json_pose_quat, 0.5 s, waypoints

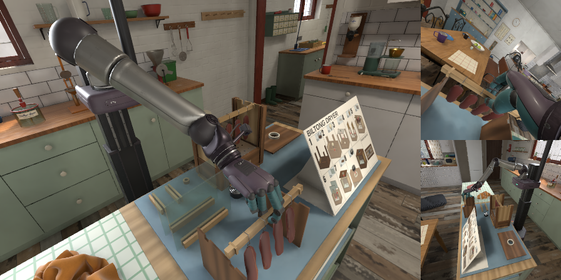R 806 56 223, 37 0 -93, 93 0 37, 6, tips 15 36 124, 23 58 125, 6 58 125, -10 42 56, -22 42 51. Base. Camera 969 -214 597, -68 53 -51, 65 76 -8
{"arm": {"position": [0.806, 0.056, 0.223], "rotation": [0.135, 0.694, 0.694, 0.134], "gripper": 0.006, "thumb": [0.015, 0.036, 0.124], "index": [0.023, 0.058, 0.125], "middle": [0.006, 0.058, 0.125], "ring": [-0.010, 0.042, 0.056], "little": [-0.022, 0.042, 0.051]}, "base": [0.000, 0.000, 0.000]}

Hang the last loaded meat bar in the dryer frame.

{"arm": {"position": [0.762, 0.068, 0.393], "gripper": 0.000, "thumb": [0.018, 0.063, 0.112], "index": [0.021, 0.045, 0.120], "middle": [0.005, 0.045, 0.118], "little": [-0.021, 0.041, 0.051]}}
